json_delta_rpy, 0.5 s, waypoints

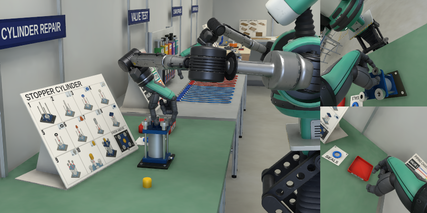R 447 -289 230, 0 0 -100, 100 -1 0, 23, tips 15 20 124, 15 73 125, 6 44 75, -10 40 66, -22 39 60. L 463 126 146, 0 -1 -100, 98 21 0, 17, tips 15 -24 124, 16 -69 125, 6 -43 74, -10 -40 66, -21 -39 59. Base. Camera 178 1563 525, 20 -96 -22, -98 -20 0

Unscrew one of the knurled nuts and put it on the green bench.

{"right": {"position": {"x": -0.5, "y": 1.1, "z": 0.6}, "thumb": {"thumb_x": 0.2, "thumb_y": 0.0, "thumb_z": 0.0}, "index": {"index_x": 0.0, "index_y": -0.6, "index_z": -0.3}, "middle": {"middle_x": 0.7, "middle_y": 0.1, "middle_z": -0.4}, "ring": {"ring_x": 0.0, "ring_y": 0.1, "ring_z": -0.5}, "little": {"little_x": 0.2, "little_y": 0.0, "little_z": 0.1}}, "left": {"position": {"x": -0.5, "y": 1.2, "z": -0.3}, "rotation": {"roll": 0.7, "pitch": 0.0, "yaw": 1.4}, "grip": 0.08, "thumb": {"thumb_x": 0.0, "thumb_y": -8.9, "thumb_z": 0.0}, "index": {"index_x": -1.0, "index_y": 4.0, "index_z": 0.0}, "middle": {"middle_x": 0.0, "middle_y": -0.2, "middle_z": -0.3}, "ring": {"ring_x": 0.0, "ring_y": 0.0, "ring_z": -0.6}, "little": {"little_x": 0.2, "little_y": 0.0, "little_z": 0.1}}}
